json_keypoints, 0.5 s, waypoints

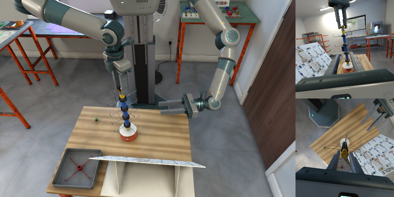R 604 -48 346, 0 0 -100, 76 65 0, 38. L 591 137 204, 10 -99 0, -99 -10 0, 44. Base. Camera 1226 86 898, -71 -2 -70, 0 100 -3
{"right": {"points": [604.0, -47.8, 466.2, 581.6, -66.5, 346.2, 625.8, -29.1, 346.2]}, "left": {"points": [578.9, 256.1, 204.2, 559.2, 133.6, 204.2, 622.7, 140.0, 204.0]}, "base": [0.0, 0.0, 0.000]}

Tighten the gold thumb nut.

{"right": {"points": [604.0, -47.7, 466.4, 614.2, -74.8, 346.4, 593.7, -20.7, 346.4]}, "left": {"points": [578.9, 256.1, 204.3, 559.2, 133.5, 204.3, 622.7, 139.9, 204.1]}}
